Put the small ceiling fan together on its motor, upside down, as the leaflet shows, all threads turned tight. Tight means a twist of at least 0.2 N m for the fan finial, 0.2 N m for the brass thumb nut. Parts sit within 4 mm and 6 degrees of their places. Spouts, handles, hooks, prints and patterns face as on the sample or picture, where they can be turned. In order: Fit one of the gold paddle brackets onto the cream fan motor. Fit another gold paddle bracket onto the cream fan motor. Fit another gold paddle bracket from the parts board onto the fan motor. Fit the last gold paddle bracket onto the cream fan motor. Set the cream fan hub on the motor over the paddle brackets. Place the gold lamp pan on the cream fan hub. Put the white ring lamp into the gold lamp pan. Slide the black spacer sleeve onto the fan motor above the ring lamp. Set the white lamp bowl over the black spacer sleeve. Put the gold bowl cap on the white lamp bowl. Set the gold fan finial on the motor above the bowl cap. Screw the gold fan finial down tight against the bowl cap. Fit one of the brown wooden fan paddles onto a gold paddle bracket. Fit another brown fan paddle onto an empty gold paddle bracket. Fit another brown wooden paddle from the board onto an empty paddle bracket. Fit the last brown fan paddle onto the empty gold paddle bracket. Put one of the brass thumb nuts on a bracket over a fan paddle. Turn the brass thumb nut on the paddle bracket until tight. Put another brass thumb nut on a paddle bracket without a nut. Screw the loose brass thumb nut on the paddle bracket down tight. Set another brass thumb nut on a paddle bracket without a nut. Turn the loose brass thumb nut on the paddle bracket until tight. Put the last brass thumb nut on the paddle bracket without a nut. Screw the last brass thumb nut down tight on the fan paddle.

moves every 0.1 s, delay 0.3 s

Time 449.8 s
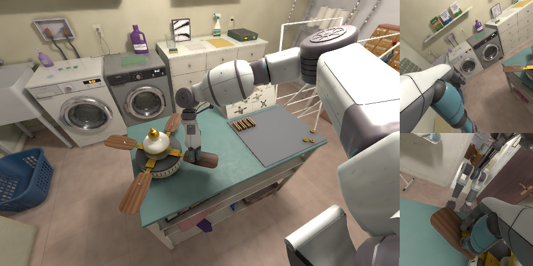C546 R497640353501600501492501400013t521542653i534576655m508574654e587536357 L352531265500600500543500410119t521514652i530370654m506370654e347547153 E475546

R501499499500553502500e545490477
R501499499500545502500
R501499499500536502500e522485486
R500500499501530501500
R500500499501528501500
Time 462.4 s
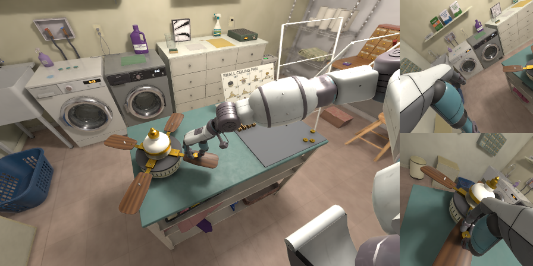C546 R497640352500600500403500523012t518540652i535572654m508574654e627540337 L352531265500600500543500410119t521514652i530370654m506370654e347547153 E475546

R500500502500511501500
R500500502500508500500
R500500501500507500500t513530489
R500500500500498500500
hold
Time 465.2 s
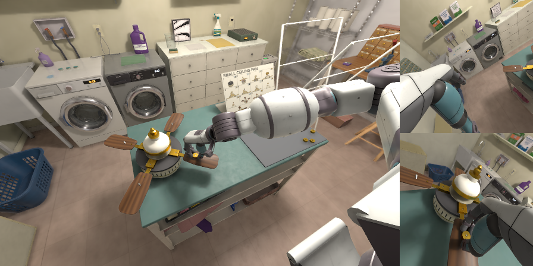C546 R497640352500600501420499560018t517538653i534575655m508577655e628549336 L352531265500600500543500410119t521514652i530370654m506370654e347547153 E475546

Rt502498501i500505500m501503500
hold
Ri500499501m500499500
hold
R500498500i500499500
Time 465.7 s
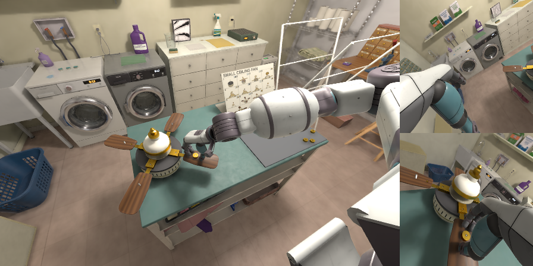C546 R497640352500600501420499560038t521529653i534587654m509587654e628549336 L352531265500600500543500410119t521514652i530370654m506370654e347547153 E475546

R500493500
R501487500
R503483501
R508483503500501500500
R521488506500503500500
R535495510500505500500e530493474
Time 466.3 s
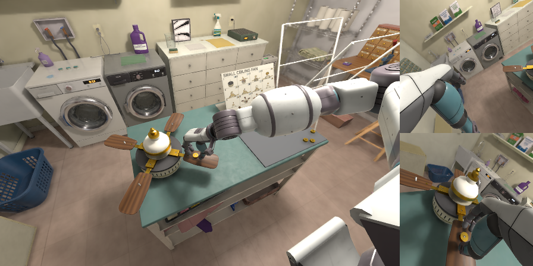C546 R497636351500600501420499560036t521530653i534586654m509587654e629548336 L352531265500600500543500410119t521514652i530370654m506370654e347547152 E475546

R551500514500505500500e540493461
R562502517500505500500
R568503519500505500500
R569506519500505500500
R568505519500504500500
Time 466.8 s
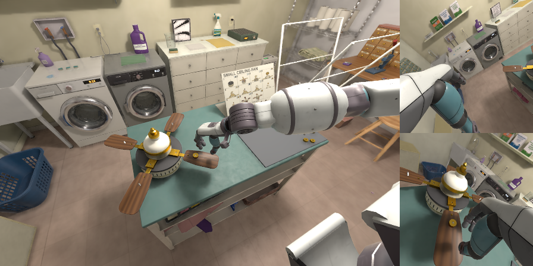C546 R514632356500600501423499564036t521530653i534586654m509587654e640545325 L352531265500600500543500410119t521514652i530370654m506370654e347547152 E475546

R568506520500504499500
R568506519500504499500e524498451
R568507519500504500500e522500454
R569507519500504500500e516501459
R569506520500504499500e513499464
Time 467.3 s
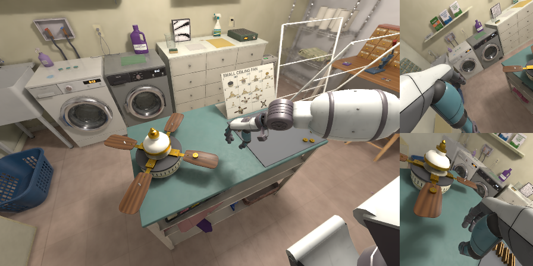C546 R548635366500600501429499570036t521530653i534586654m509587654e660543297 L352531265500600500543500410119t521514652i530370654m506370654e347547153 E475546

R569508519499504499500e510498470
R568509519499504499500e508497475
R568507521500504500500e506498479
R568508520501504499500e504500484
R569510518500504499500e503502487
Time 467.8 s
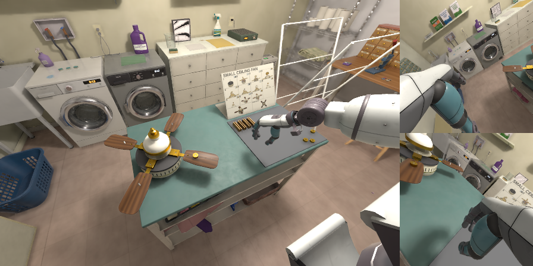C546 R584638375500600500434500575036t521530653i534586654m509587654e668543277 L353531265500600500543500410119t521514652i530370654m506370654e347547153 E475546

R568508519501504499500e502503491
R568510519500505500500e501505495
R568511519500505500500e500508499
R568512520500505499500e499508503
R566513519501505499500
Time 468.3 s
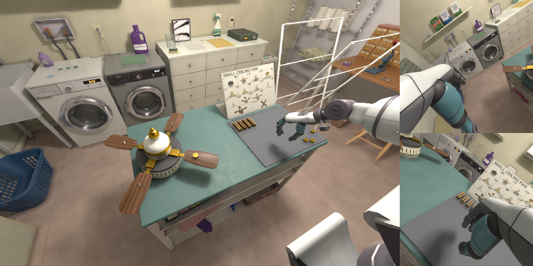C546 R618643384500600501439500579036t521530653i534586654m509587654e671543269 L353531265500600500543500410119t521514652i530370654m506370654e347547153 E475546

R558515517500505499500
R549517513500505499500
R532518510500505499500
R518518505
R507516502
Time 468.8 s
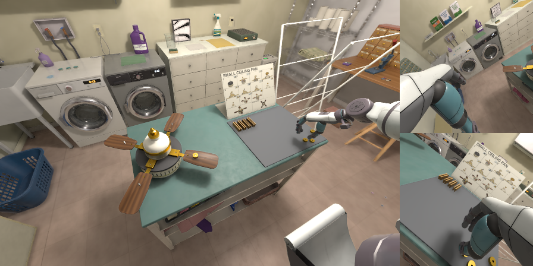C546 R650650393500600500446500584036t521530653i534586654m509587654e670547271 L352531265500600500543500410119t521514652i530370654m506370654e347547153 E475546

R502513500
R499507500501501499500
hold
hold
hold
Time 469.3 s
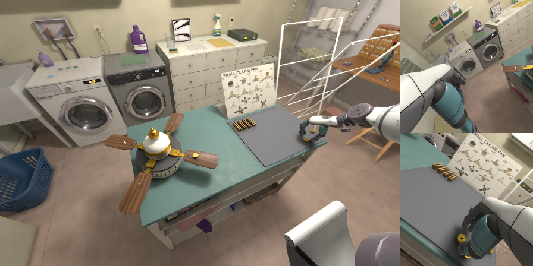C546 R658658395500600500449500586036t521530653i534586654m509587654e668548277 L352531265500600500543500410119t521514652i530370654m506370654e347547153 E475546

hold
R500502500
R500503500
R501505499
R501505499
R500506500499500500500
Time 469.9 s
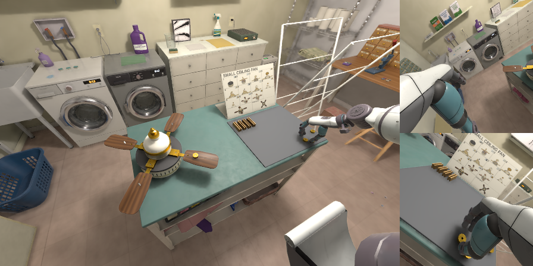C546 R658658395501600501450500587036t521530653i534586654m509587654e668548277 L352531265500600500543500410119t521514652i530370654m506370654e347547153 E475546

R499506500
R500506500
R500505500
R500505500
R500505500
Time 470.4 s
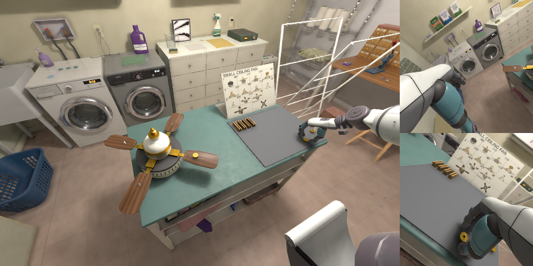C546 R658661395501600500450500587036t521530653i534586654m509587654e668548279 L352531265500600500543500410119t521514652i530370654m506370654e347547153 E475546

R500504500
R500502500
R500502500
hold
R500500500
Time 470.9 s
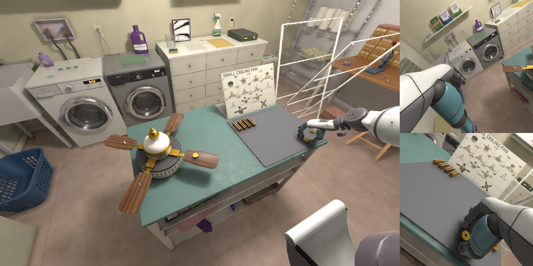C546 R658663395501600500450500587036t521530653i534586654m509587654e667549280 L352531265500600500543500410119t521514652i530370654m506370654e347547153 E475546

Rt501500500
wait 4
Rt500501500i500499500m500499500
Rt500505500i500496500m500495500
hold
Ri500496500m500495500
Rt500504500i500496500m500495500
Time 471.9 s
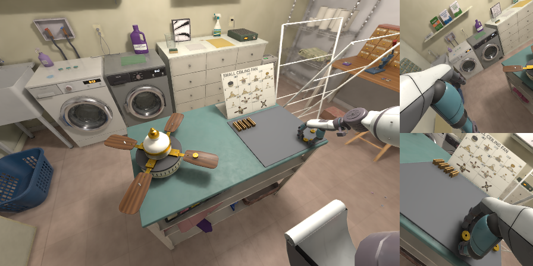C546 R658663395501600500450501587035t521530653i534585654m509586654e667549280 L352531265500600500543500410119t521514652i530370654m506370654e347547153 E475546

Ri500496500m500495500
Rt500504500i500496500m500495500
Rt500504500i500496500m500495500
Rt500504500i500496500m500495500
Rt500499500i500495500m500501500
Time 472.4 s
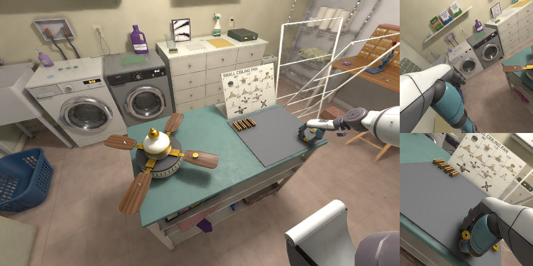C546 R658663395501600500450501587022t522536653i534579654m509578654e667549280 L352531265500600500543500410119t521514652i530370654m506370654e347547153 E475546

Rt500503499i500499500m500499499
Rt500507498i499499499m500497498
Rt501511498i499499499m500495499
Rt501508498m500497499
hold
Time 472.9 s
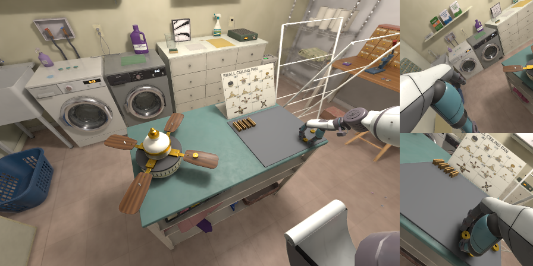C546 R658663395501600500450501587019t522536653i534576655m509576654e667549280 L352531265500600500543500410119t521514652i530370654m506370654e347547153 E475546

R500498500t500506498i499496499m500496498
R500494500
R500488500
R500484500t500507499
R500484500t500508498i500497499
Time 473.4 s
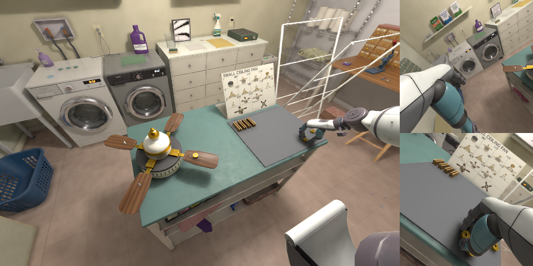C546 R658663395501600500450501587018t522538653i533577655m509575654e667549280 L352531265500600500543500410119t521514652i530370654m506370654e347547153 E475546

R500488500
R500493500
Rm499496499
R500500500i499496499
Rt500508498
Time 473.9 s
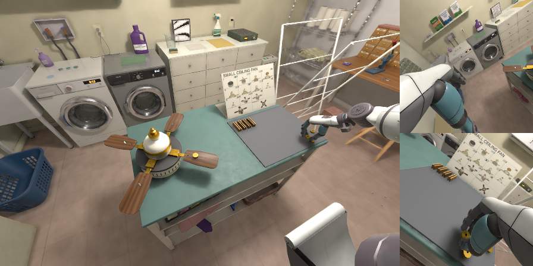C546 R658656395501600500450500587017t522538653i534576654m509575654e668548277 L352531265500600500543500410119t521514652i530370654m506370654e347547153 E475546

hold
R499497500500499500500
R498492500t500509498
R491487501500495500500
R479485501500488500500
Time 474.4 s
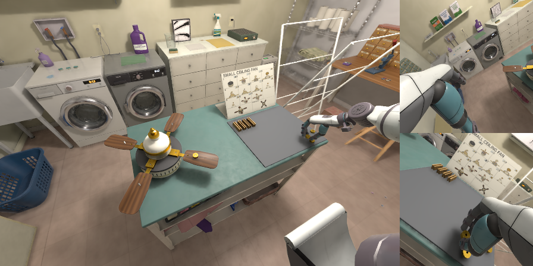C546 R658656395501600500450501587017t522538653i534577655m509575655e668547276 L352531265500600500543500410119t521514652i530370654m506370654e347547153 E475546

R463484503500482500500
R447484504500480500500
R434485505500479500500
R429486504500480500500
R427487505500482500500
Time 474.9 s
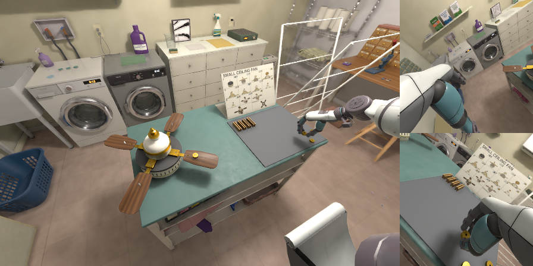C546 R647649396501600501435500576017t522539653i534577655m509575655e668547277 L352531265500600500543500410119t521514652i530370654m506370654e346547153 E475546

R427489504499483501500
R427491504499484501500
R427491505500484501500
R426491505500485500500
R426491504500485500500
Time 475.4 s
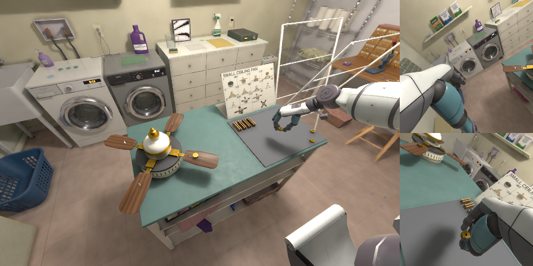C546 R611643398501600501414501551017t522539653i534577655m509575655e664545288 L352531265500600500543500410119t521514652i530370654m506370654e347547153 E475546

R426491504500486501500e476493542
R427492505500486501500
R426491506500485501500
R425493504499485500500t499508498m500495498
R426493504500486500500e460492545
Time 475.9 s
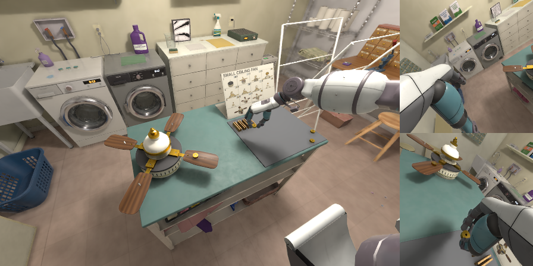C546 R574638401501600501404500527017t522539653i534577655m509575655e655542306 L352531265500600500543500410119t521514652i530370654m506370654e347547153 E475546

R427493504500486501500e457491544
R427492505500485501500e453494543
R427494504500485500500e450499541
R426493504500485501500e446498539
R426494504500485501500e442499537
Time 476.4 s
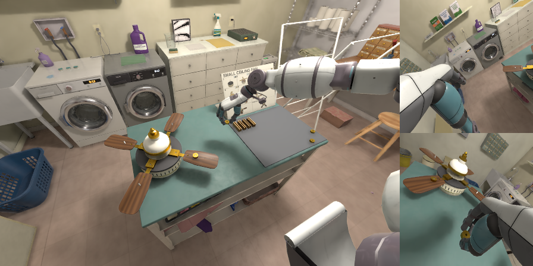C546 R536634403500600501400500501017t521538653i533577655m509575655e636538329 L352531265500600500543500410119t521514652i530370654m506370654e347546152 E475546

R427495504500484501500e439502534
R426495504501483500500e435505531
R427495505501482500500e431506528
R428497504501480500500e426509525
R435499503500480501500e428511519
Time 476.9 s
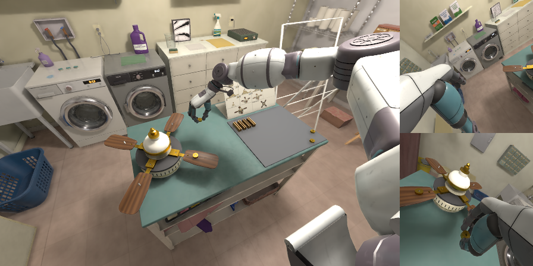C546 R499632406499600500403500474017t521538653i533576655m509575655e607537349 L352531265500600500543500410119t521514652i530370654m506370654e347547153 E475546

R446500503500480501500e434511513
R463502503501483500500
R480508500501489500500
R492509501501495500500
R499510501
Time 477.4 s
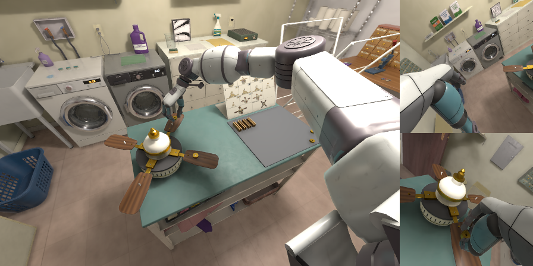C546 R467631408499600500418499443017t521538653i533576655m509575655e572542361 L352531265500600500543500410119t521514652i530370654m506370654e347547152 E475546

R501510500
R501505500500500500500
R500501500
hold
hold
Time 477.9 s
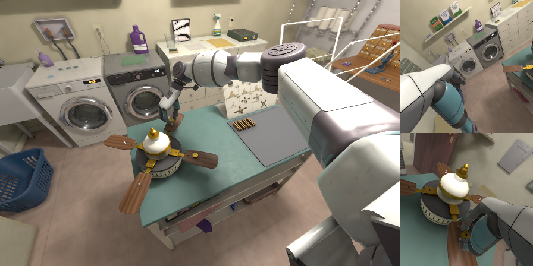C546 R463636408499600501423500437017t521538653i533576655m509575655e562546362 L352531265500600500543500410119t521514652i530370654m506370654e346547153 E475546

hold
R501501500500500501500
R501503499
R501505499499500501500
R500505499
R500505500
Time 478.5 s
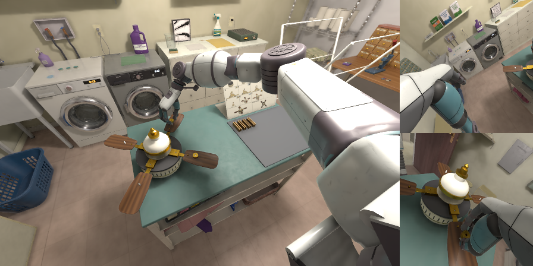C546 R463636408499600501423500437017t521538653i533576655m509575655e563547362 L352531265500600500543500410119t521514652i530370654m506370654e347547153 E475546

R500504500
R500504500
R500505500
R500505500
R500504500
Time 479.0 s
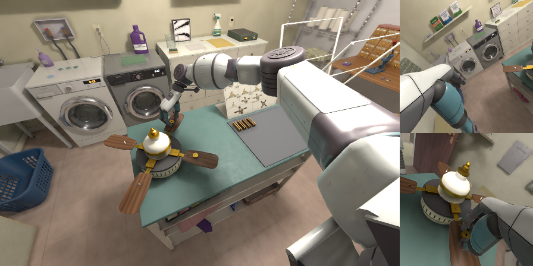C546 R464638408498600500423498437017t521538653i533576655m509575655e563549361 L352531265500600500543500410119t521514652i530370654m506370654e347547153 E475546

hold
hold
R500501500500505500500t500514496i499492497m500492496e505495500
R500501500500511500500t501523493i498488496m499488495
R500500500500521499500t502524492m499488494
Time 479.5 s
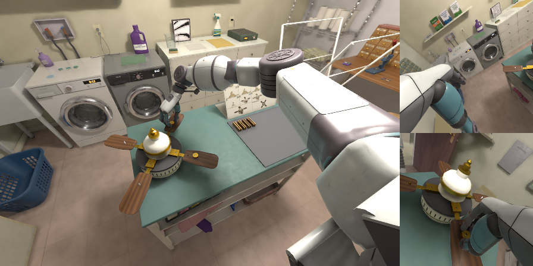C546 R464640408498600500423498437017t521538653i533576655m509575655e562550361 L352531265500600500543500410119t521514652i530370654m506370654e347547153 E475546

R500500500500530499500t502524492e527485498
R500500500500537499500
R500500500500541500500i498488496e525468497
R499500500500540500500
R499500499501537500500e497448498
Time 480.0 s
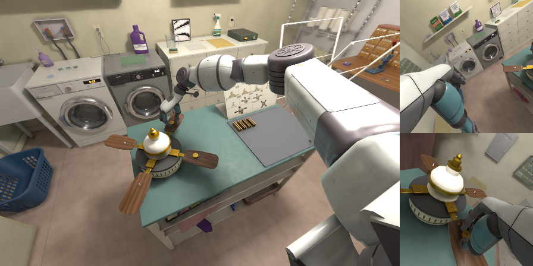C546 R464640408499600500409500459015t521539653i533575654m509574654e569546361 L352531265500600500543500410119t521514652i530370654m506370654e347547153 E475546

R499500499501531500500
R500500500501522501500
R500500500501513500500e482470497
R500500500500506500500
R500500500500502500500
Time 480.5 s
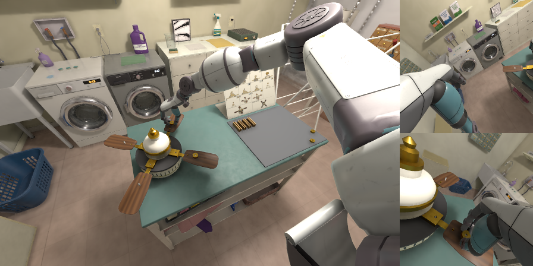C546 R463640407500600500403500523015t521539653i533575654m508574653e572524360 L352531265500600500543500410119t521514652i530370654m506370654e346547153 E475546

hold
hold
Rt502520494i499490497m500491497
R500500500500499499500t501509498i500496499m500496499
R500500500500497500500t500499500i500501500m500501500e508511501
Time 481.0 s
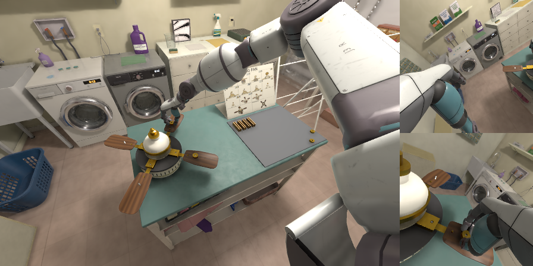C546 R463640407499600500406499535015t521539653i533575654m508574653e568518359 L352531265500600500543500410119t521514652i530370654m506370654e346547153 E475546

R500500500500496500500e514519502
R500501500500493500500i499501500e519530502
R500500500500490500500t500500499i500501500m500501500e522537501
R501499501500482500500t500498500i500502500m500502500
R501499501500475500500t500496500i500505500m500506500
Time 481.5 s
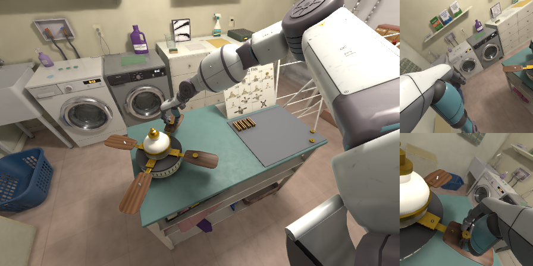C546 R463640407500600500405500532019t521537653i534577654m508575654e571521359 L352531265500600500543500410119t521514652i530370654m506370654e347547153 E475546

R500499501500468501500m500506500e501544500
R499499502500464501500m500506500
R499500501500460500500i500502500m500502500e473530504
R499502500499454499500
R498500500499449499500e444518505
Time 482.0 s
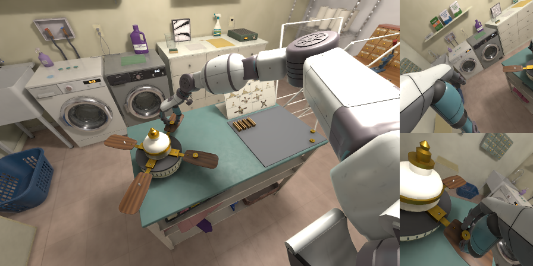C546 R463640408500600501400500497026t521534653i533581654m509580654e578542360 L352531265500600500543500410119t521514652i530370654m506370654e346547153 E475546

R497500501499447499500
R497500501500447499500e427507500
R498501500500446499500m501500501
R498499500501446498500e426498492
R498500499501447498500e431494490
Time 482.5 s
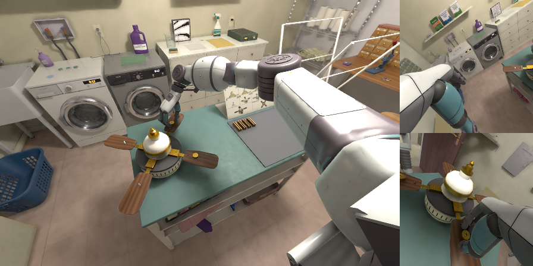C546 R464639408499600501433500426029t521533653i533583654m509583654e558554361 L352531265500600500543500410119t521514652i530370654m506370654e347547152 E475546

R498498500502449497500
R499499500501455497500
R499499500501464497500
R499499501501475498500e484492496
R500499502502484499500
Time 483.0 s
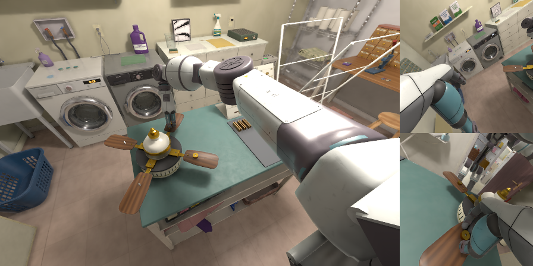C546 R463640408497600499519500402030t521533653i533583654m509583655e526554358 L352531265500600500543500410119t521514652i530370654m506370654e347547153 E475546

hold
R500500500501498499500
hold
hold
Ri500501500m500499500
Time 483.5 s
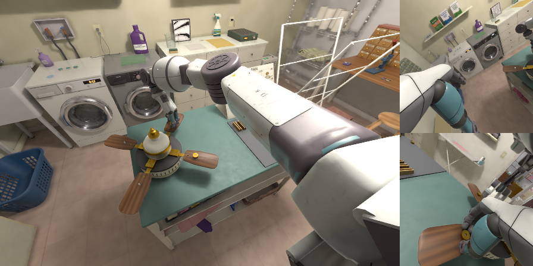C546 R463640408499600499557500418030t521533653i533583654m509583655e519552357 L352531265500600500543500410119t521514652i530370654m506370654e347547153 E475546

Rt501504500i500497500m500495500
R500500500500501499500t501505500i500496500m500494500
R500500500500502499500m500494500
R500501500500504500500t500504500i500496500m500494499
R500501500500507500500t500503500i500496500m500497499
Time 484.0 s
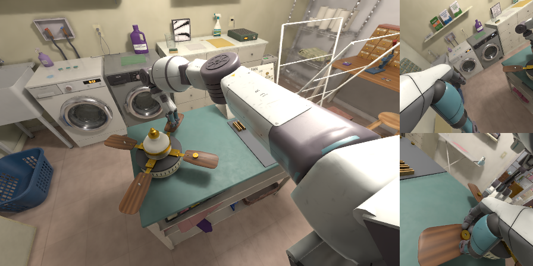C546 R463640408500600500557500418026t521534653i533582654m509580655e519552356 L352531265500600500543500410119t521514652i530370654m506370654e347547153 E475546

R501500500500511500500t500503500i500501500m500499499
R500500500500521500500t500503499i500499499m499497499
R501501501500531501500t501512496i499495498m499493497e517504504
R501501501500541501500t503520493i499489497m499489496
R502500501500548501500t504524492i498488497m499488495e545500510
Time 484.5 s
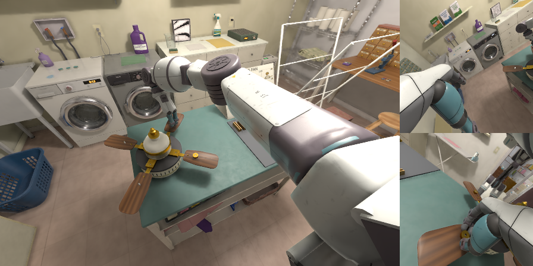C546 R463640408501600500546500411019t521538653i534579655m510576655e519553357 L352531265500600500543500410119t521514652i530370654m506370654e347547153 E475546

R502500500500552501500
R503500500500553501500e568496510
R503500500500553502500
R502500499500553502500t504523492m500491496e573491503
R502500499500553502500
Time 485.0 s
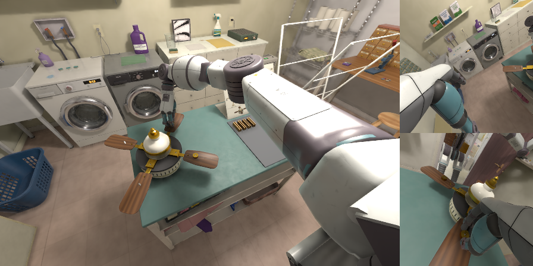C546 R463640408501600501471501404014t521540652i533577654m508573654e536554360 L352531265500600500543500410119t521514652i530370654m506370654e347547153 E475546

R502500498500552502500e562482496
R501500498500548502500
R501500498500543502500e535470496
R500500497500539502500
R500500497501534501500
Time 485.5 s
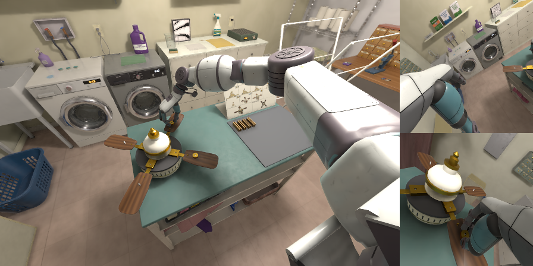C546 R463640408502600501406502465014t520541652i533577654m509573654e568549361 L352531265500600500543500410119t521514652i530370654m506370654e347547153 E475546

R499500497501530501500
R499500497501523501500
R499500498500515501500e486469498
R499500498500507500500e492485499
hold
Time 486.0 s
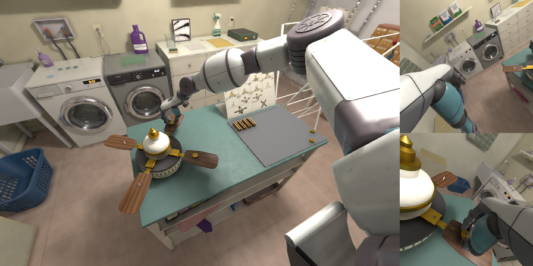C546 R463639408500600501403500525014t520541652i533577654m509573654e576530359 L352531265500600500543500410119t521514652i530370654m506370654e346547152 E475546

hold
R498500498500500500500
Rt506523492i498488496
hold
R500500500
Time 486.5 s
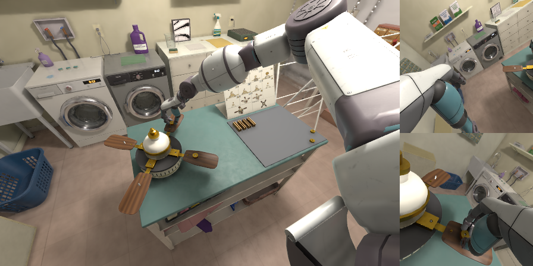C546 R463640408500600500406499534014t520541652i533577654m509573654e573522359 L352531265500600500543500410119t521514652i530370654m506370654e346547152 E475546

hold
R499500499
hold
R500500500
hold
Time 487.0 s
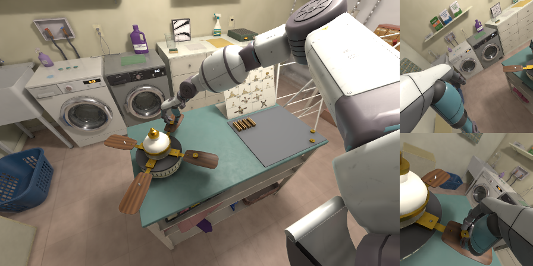C546 R464640408500600500406500535014t521541652i533577654m509573654e573522359 L352531265500600500543500410119t521514652i530370654m506370654e347547153 E475546

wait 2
R499500498t503516495i499491497m500494497
R498500497500499500500t501505499i500497499m500498499e502504500
R498500497500498500500t500499500i500501500m500501500e506510500
R499500498500496500500e510516500
R499500498500493500500i500501500m500501500e510521501
